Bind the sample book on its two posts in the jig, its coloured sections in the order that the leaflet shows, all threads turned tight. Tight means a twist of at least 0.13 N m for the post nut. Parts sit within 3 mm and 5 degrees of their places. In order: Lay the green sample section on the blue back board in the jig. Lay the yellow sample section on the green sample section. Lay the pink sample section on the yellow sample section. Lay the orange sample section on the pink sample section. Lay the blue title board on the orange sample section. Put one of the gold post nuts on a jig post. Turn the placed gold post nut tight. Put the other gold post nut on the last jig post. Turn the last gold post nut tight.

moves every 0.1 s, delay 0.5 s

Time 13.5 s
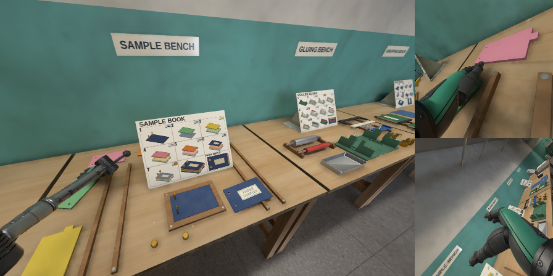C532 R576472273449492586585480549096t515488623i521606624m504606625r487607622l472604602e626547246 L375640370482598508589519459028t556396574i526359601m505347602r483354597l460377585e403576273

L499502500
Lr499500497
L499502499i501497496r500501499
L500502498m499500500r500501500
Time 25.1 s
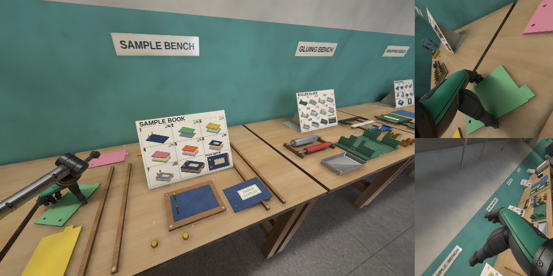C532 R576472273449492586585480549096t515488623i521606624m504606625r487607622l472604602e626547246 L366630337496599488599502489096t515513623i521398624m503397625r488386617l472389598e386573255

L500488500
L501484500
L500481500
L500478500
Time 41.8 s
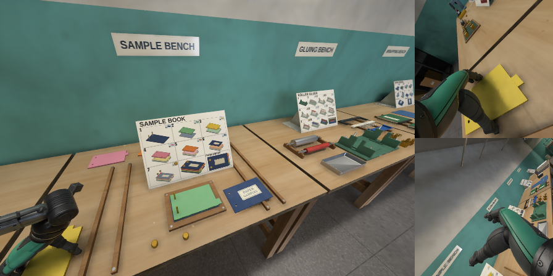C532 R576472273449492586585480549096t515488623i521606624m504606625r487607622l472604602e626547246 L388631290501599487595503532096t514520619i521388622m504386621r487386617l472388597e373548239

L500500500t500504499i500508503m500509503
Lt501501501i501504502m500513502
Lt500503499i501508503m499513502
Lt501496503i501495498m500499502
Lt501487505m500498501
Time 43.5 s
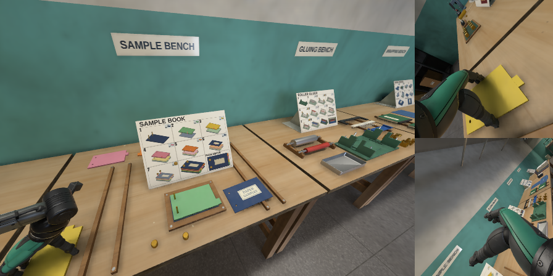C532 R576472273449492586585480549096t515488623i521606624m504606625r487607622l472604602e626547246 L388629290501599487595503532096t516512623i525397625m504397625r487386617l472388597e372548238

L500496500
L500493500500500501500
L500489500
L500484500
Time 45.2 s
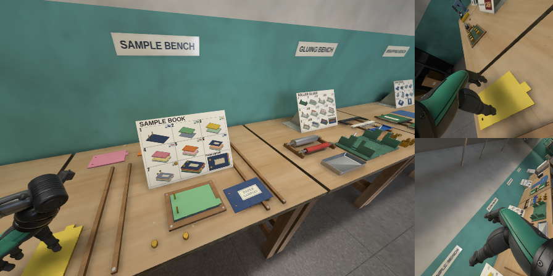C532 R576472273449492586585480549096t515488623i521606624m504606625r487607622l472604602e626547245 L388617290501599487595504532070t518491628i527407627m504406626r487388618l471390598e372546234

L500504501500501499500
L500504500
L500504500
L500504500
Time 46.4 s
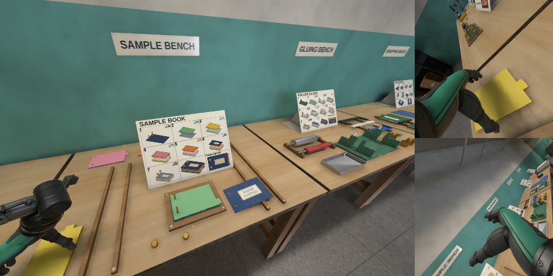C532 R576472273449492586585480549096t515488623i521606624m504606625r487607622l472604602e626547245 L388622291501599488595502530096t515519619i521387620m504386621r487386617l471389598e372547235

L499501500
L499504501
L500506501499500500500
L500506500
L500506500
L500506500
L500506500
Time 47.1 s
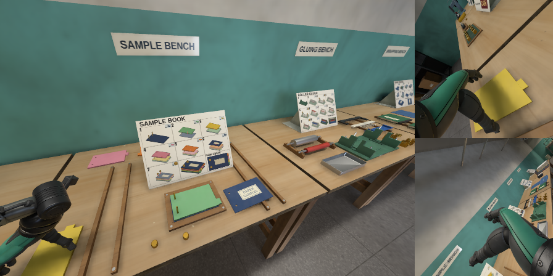C532 R576472273449492586585480549096t515488623i521606624m504606625r487607622l472604602e626547246 L388623291501599488595502530096t515519619i521387620m504386621r487386617l471389598e372547235

L500505500
L500505500
L500506500
L500506500
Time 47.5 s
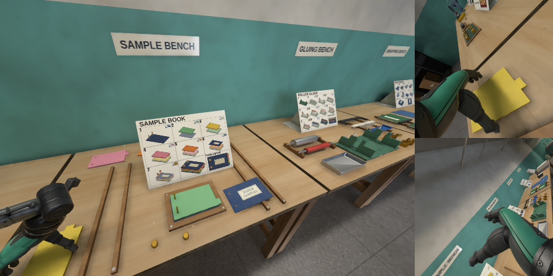C532 R576472273449492586585480549096t515488623i521606624m504606625r487607622l472604602e626547245 L388625291501599487595503530096t515519619i521387620m504386621r487386617l471389598e372547236

L500506500
L500505500
L500505500
L500505500
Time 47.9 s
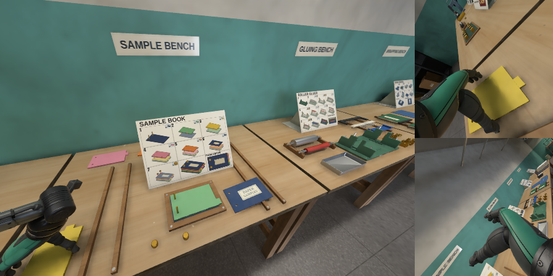C532 R576472273449492586585480549096t515488623i521606624m504606625r487607622l472604602e626547245 L388628291501599487595503530096t515519619i521387620m504386621r487386617l471389598e373548237

L500500500
hold
hold
L500500500t500500499
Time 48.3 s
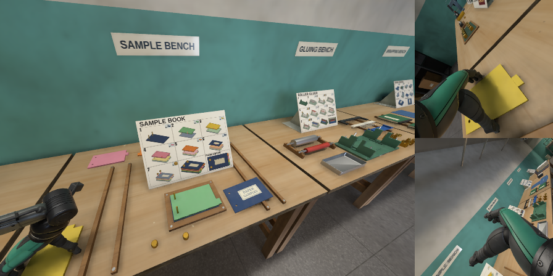C532 R576472273449492586585480549096t515488623i521606624m504606625r487607622l472604602e626547246 L388630291501599487595503530096t515519619i521387620m504386621r487386617l471389598e373549238

hold
hold
hold
L500501500
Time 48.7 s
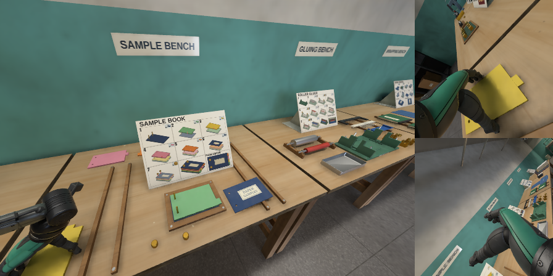C532 R576472273449492586585480549096t515488623i521606624m504606625r487607622l472604602e626547246 L388630291502599487595502530096t515519619i521387620m504386621r487386617l471389598e373549238

L500503500t500500501
L500504499t500501500
Lt500496501i500503501m500501500
Lt500491503i500505502m500503501
hold
Lt500489504i500505502m500504502
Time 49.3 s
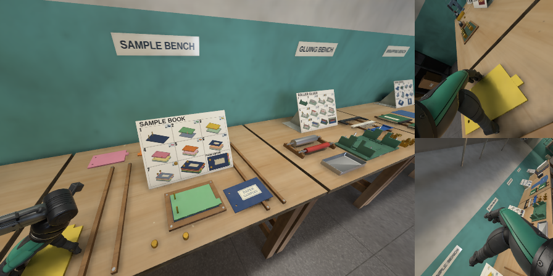C532 R576472273449492586585480549096t515488623i521606624m504606625r487607622l472604602e626547246 L388631291501599487595503530096t515520618i521387620m504386621r487386617l471389598e373549238

Lt501488504
Lt501490503
Lt501493502i500501500
L499504499i500502501r500507504l501506504
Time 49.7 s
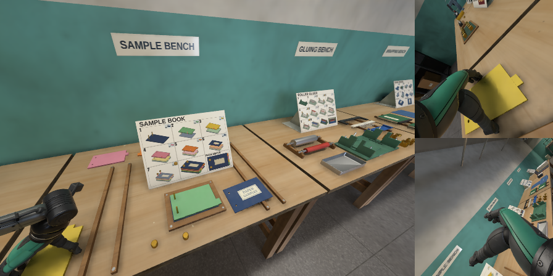C532 R576472273449492586585480549096t515488623i521606624m504606625r487607622l472604602e626547246 L388631291502599488595502530096t514519619i521389621m503386621r487386617l471389598e372549238

Lt501489503i500505502m501504501
L499504499t501485504i500507503m501506501
Lt501485504
L499504499i500507502m500504501r500501500l500501501
Lt501486504m500503501r500501500
Li500506502r500502500l500501501
L499504499t501487503i500506502m500502501
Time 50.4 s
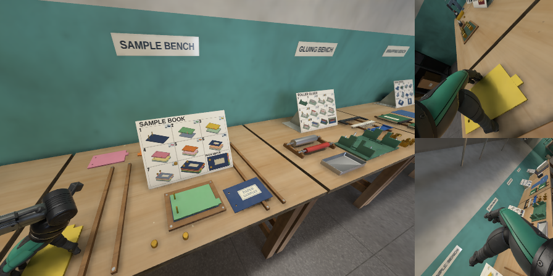C532 R576472273449492586585480549096t515488623i521606624m504606625r487607622l472604602e626547246 L388630291502599488595502530096t514517620i521391622m503387622r487391620l472394601e372549238

Ll500501501
Lt502486503i500506502m500502501r500501500
Li500507502m500503501
Lr500501500
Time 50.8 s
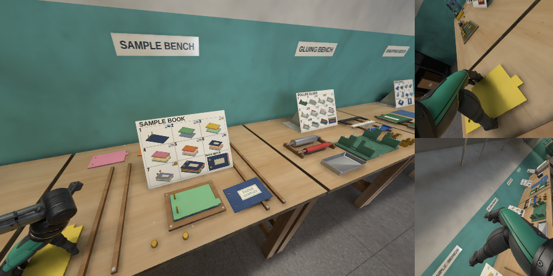C532 R576472273449492586585480549096t515488623i521606624m504606625r487607622l472604602e626547246 L388630291502599488595502530096t514512621i521394623m504392623r488393621l472395602e372549238

L499504498499500501500l500501500
Lr499494498l498496497
Lr499492498
Lt501486503r499492498l498494497
Lr499493497
Lm500501501r499494497l499498499
Lr500495498l499497498
hold
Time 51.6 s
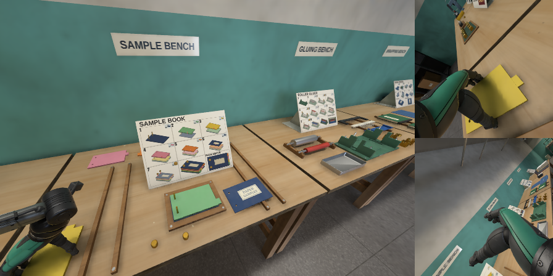C532 R576472273449492586585480549096t515488623i521606624m504606625r487607622l472604602e626547246 L388630291502599488595502530096t514512622i521395624m504394624r487395621l472397603e372549238

hold
hold
hold
L499501499
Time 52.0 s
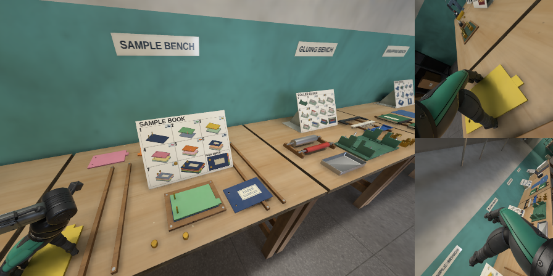C532 R576472273449492586585480549096t515488623i521606624m504606625r487607622l472604602e626547246 L388630291502599488595502530096t514512622i521395624m504394624r486384618l470391599e372549238

hold
L498500499r500498499
L499498499
L499496499
L500494500t501488502i500508502
L500491500t501489502
L501489500t500489502
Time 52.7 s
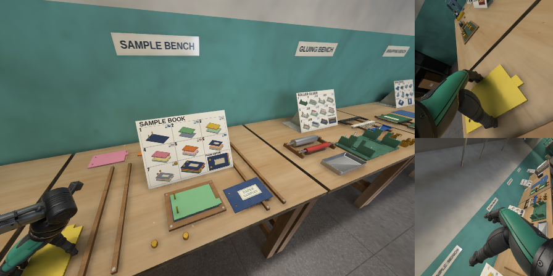C532 R576472273449492586585480549096t515488623i521606624m504606625r487607622l472604602e626547245 L388629291502599487595502530096t514511622i521395624m504394624r486382617l469388597e373549237

L501486500
L500482500
L500480500
L500479500
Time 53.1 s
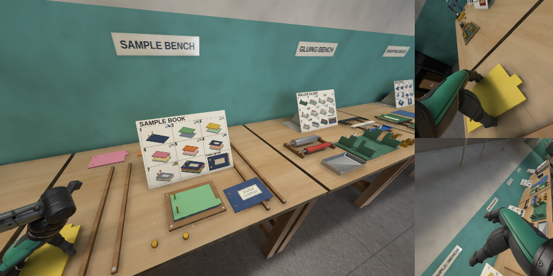C532 R576472273449492586585480549096t515488623i521606624m504606625r487607622l472604602e626547245 L388628291501599487595503530096t514509623i521394623m504393624r486380616l469388597e373548237

L500483500
L500488500
hold
L500498500
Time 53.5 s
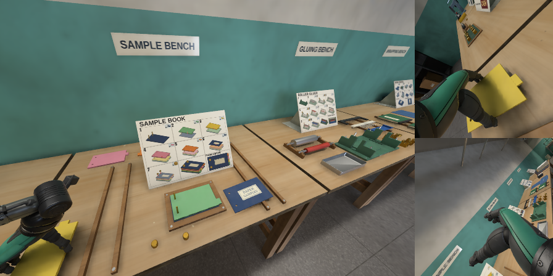C532 R576472273449492586585480549096t515488623i521606624m504606625r487607622l472604602e626547245 L388622291501599487595503530096t514509623i521394623m504393624r486380616l469388597e372547235

hold
hold
hold
L502492500500501500500
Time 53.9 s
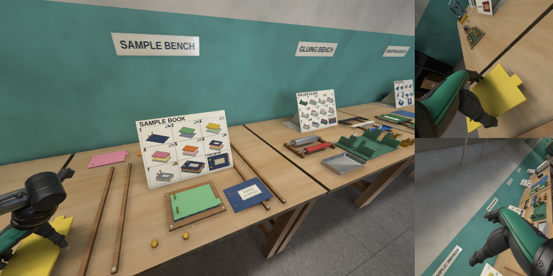C532 R576472273449492586585480549096t515488623i521606624m504606625r487607622l472604602e626547246 L388615291501599487595503530096t514509623i521394623m504393624r486380616l469388597e372546234

L505485502500502500500
L514483506501506500500
L525486511501511499500
L534491515501516499500
L539495518501518499500
L542497519502519499500e508500529
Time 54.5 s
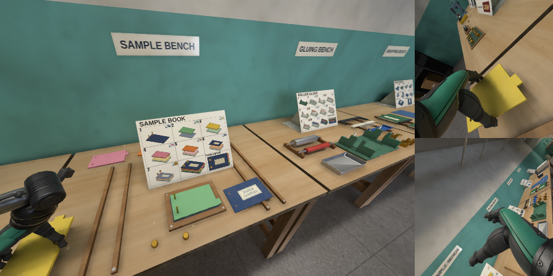C532 R576472273449492586585480549096t515488623i521606624m504606625r487607622l472604602e626547245 L388614291501599487595503530096t514509623i521394623m504393624r486380616l469388597e372546233

L543498518502519498500e509499529
L542498518501519498500
L542499518501519499500
L542498519502520499500
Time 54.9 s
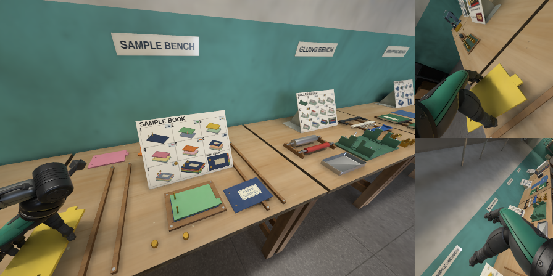C532 R576472273449492586585480549096t515488623i521606624m504606625r487607622l472604602e626547246 L398609295500599488599502515096t514509623i521394623m504393624r486380616l469388597e373546238

L542499518502520499500
L542498518501519499500e517498529
L542498518501519499500
L542498519502519499500
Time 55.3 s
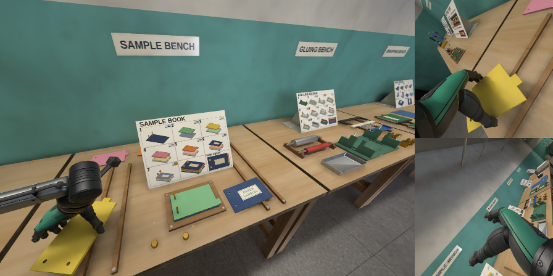C532 R576472273449492586585480549096t515488623i521606624m504606625r487607622l472604602e626547246 L415608302499600490599500488096t514509623i521394623m504393624r486380616l469388597e377546251

L542499519502519499500
L542498518501519499500
L542498518501520500500e523497523
L542498518501520500500e524496522
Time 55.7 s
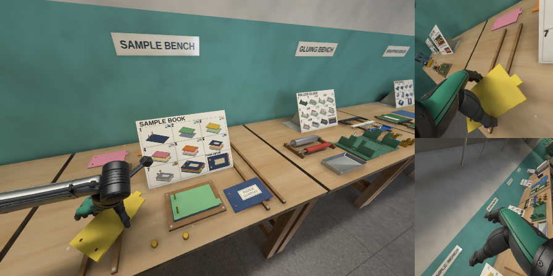C532 R576472273449492586585480549096t515488623i521606624m504606625r487607622l472604602e626547245 L433608310497600492592499461096t514509623i521394623m504393624r486380616l469388597e384547263

L542498518501519500500e524497520
L542498518501519499500e525497518
L541498519502519499500
L537500516501517500500
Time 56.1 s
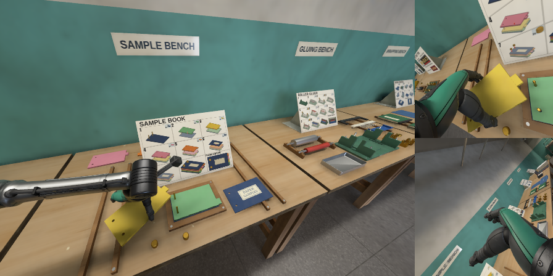C532 R576472273449492586585480549096t515488623i521606624m504606625r487607622l472604602e626547245 L451607318496600494577499437096t514509623i521394623m504393624r486380616l469388597e393547274

L531501513501514500500
L523503510501511500500
L515506507501507499500
L508507504501504499500
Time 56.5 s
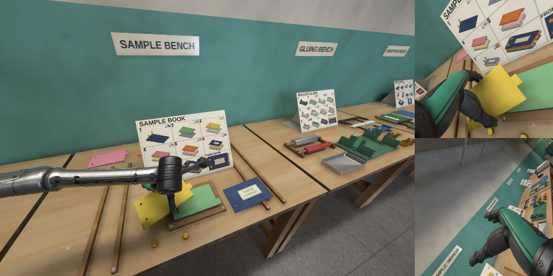C532 R576472273449492586585480549096t515488623i521606624m504606625r487607622l472604602e626547245 L468607325495600496557500418096t514509623i521394623m504393624r486380616l469388597e404546283

L503505501
L500503500500500500500
hold
hold
